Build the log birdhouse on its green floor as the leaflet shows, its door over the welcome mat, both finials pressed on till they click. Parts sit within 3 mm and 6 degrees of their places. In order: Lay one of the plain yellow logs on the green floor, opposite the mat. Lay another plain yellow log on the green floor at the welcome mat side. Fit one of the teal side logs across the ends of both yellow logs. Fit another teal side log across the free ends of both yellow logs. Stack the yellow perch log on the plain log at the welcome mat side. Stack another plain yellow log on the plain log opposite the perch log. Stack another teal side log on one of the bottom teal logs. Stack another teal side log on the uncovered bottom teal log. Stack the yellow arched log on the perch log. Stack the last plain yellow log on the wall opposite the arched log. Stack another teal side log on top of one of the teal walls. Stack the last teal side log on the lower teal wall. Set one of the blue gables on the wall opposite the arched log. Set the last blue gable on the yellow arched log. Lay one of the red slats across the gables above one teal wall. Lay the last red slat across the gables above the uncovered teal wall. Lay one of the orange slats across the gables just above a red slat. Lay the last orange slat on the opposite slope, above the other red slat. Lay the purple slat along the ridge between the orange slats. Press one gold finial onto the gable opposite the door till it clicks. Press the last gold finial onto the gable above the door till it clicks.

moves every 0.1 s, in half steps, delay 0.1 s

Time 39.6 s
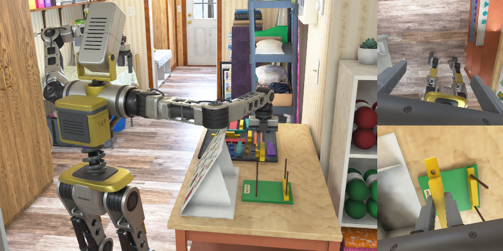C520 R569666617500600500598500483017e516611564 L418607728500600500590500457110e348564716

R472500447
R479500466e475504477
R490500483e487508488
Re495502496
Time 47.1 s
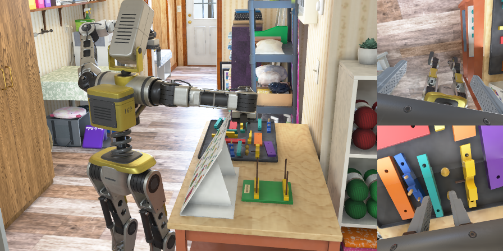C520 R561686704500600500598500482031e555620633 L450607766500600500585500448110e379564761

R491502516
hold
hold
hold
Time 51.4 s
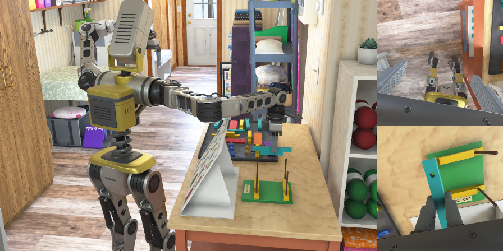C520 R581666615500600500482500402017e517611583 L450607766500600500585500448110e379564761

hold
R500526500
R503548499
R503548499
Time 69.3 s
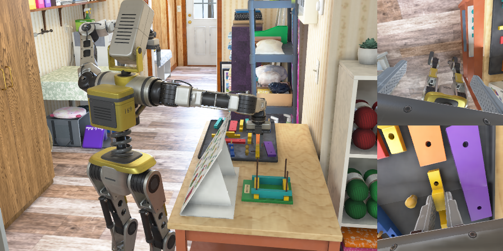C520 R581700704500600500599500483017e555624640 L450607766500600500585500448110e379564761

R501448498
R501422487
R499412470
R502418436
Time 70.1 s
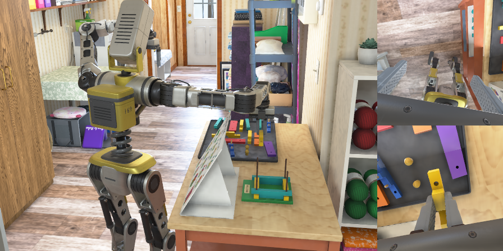C520 R581673681501600500599500483017e548615614 L450607765500600500585500448110e379564761

R496460377
R488470376499502502500e434492413
R480482375e424498415
R472494374e414494420
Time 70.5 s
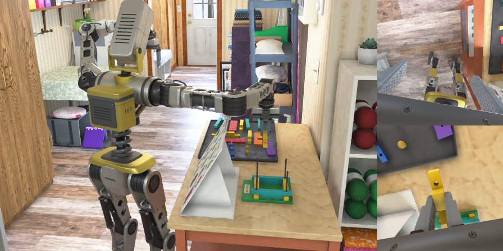C520 R579666655500600500598500482017e534613595 L450607766500600500585500448110e379564761

R465498373e410494429
R459500378e402496434
R457500383e402496445
R459502399e413496460 Le501504503
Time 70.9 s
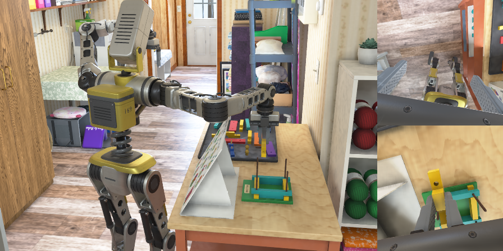C520 R572666628500600500598500482017e513611581 L450607766500600500585500448110e378563761

R463500420e431496474
R473498446e452498485
R484498465e468500489
R492500484
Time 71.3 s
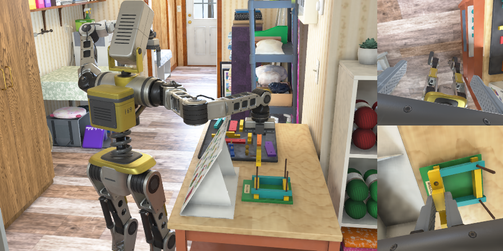C520 R565665613500600500598500482017e502611577 L450607766500600500585500448110e379564761

R498502495
hold
hold
R502510501
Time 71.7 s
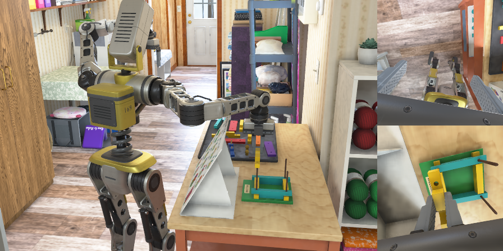C520 R564666612500600500598500482017e501611576 L450607766500600500585500448110e378564761

R502522501
R500530500
R500536500
R498554499
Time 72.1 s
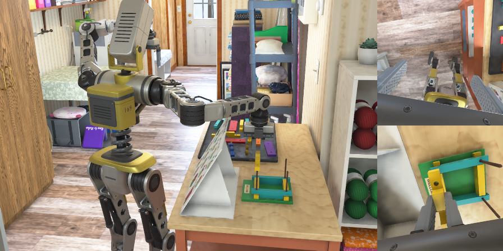C520 R564671612500600500598500482017e502612577 L450607766500600500585500448110e378564761

R497574501e504520502 Le500500500
R500578500e507524503
R500568500e509520504
R500546500
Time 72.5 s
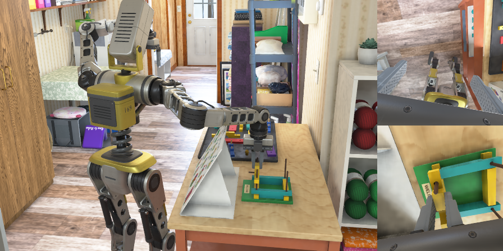C520 R564686612500600500598500482017e503616577 L450607765500600500585500448110e378563762

R500524500
R500508500
hold
hold
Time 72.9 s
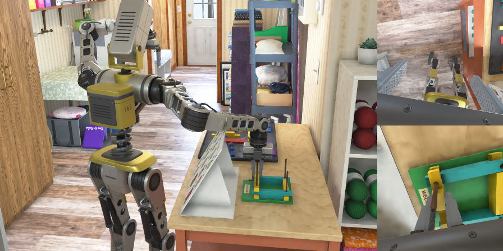C520 R564690612500600500598500482017e504617577 L450607766500600500585500448110e378563762

R500500500500500500510
R500500500500500500509
hold
hold
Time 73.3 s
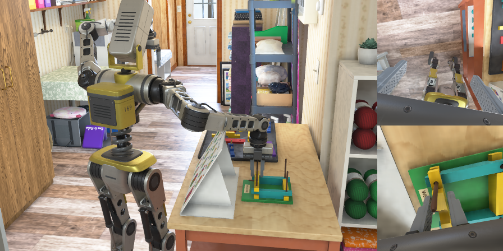C520 R564690612500600500598500482026e504617577 L450607766500600500585500448110e378563762

R500486500
R500462500
R503438508
R509418521e508488501
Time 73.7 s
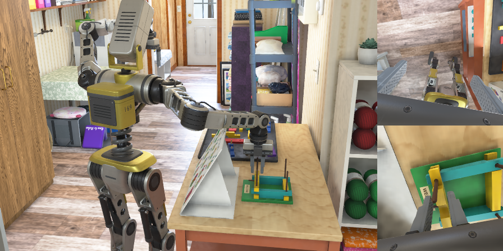C520 R564683612500600500598500482026e503614577 L450607766500600500585500448110e378563762

R521420550e535494510
R539442585e572496525
R550468611500500500508e600496541
R555488620e607500556
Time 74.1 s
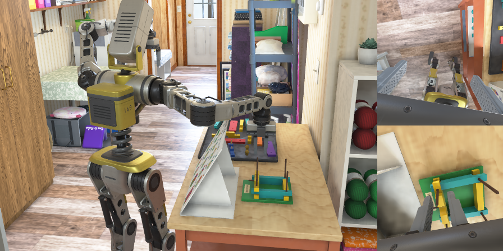C520 R572670628500600500598500482034e516613582 L450607765500600500585500448110e378563761

R551498623e605502567
R545502627e596502576
R536506629
R528510628
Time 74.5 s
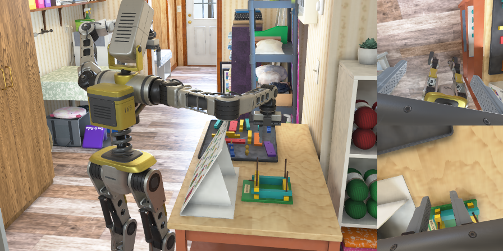C520 R581670655500600500598500482034e537613598 L450607766500600500585500448110e378563761

R521514629
R516518630
R510522629
R505526630
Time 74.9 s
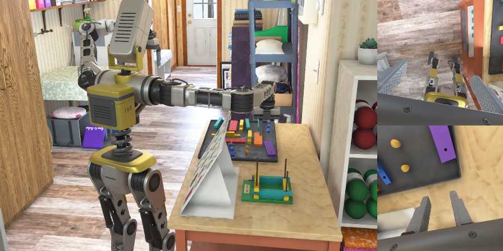C520 R585674683500600500598500482034e551614620 L450607766500600500585500448110e378563761

R501526630
R496526630e526506616
R492526631501498498500
R490524630
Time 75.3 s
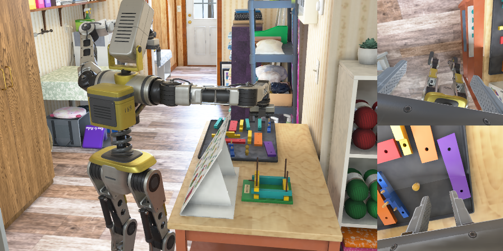C520 R584680711500600500598500483034e556616645 L450607766500600500585500448110e378564761

R486524628
R482522629
R480518617
R481514598
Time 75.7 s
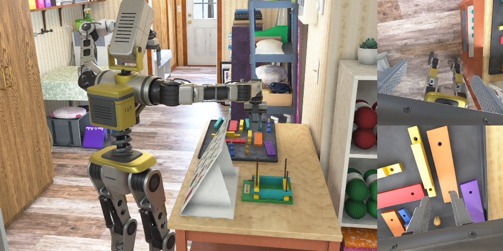C520 R580685738500600500599500483034e552620672 L450607766500600500585500448110e378564761

R488508573
R493504549
R498502527
R500500511
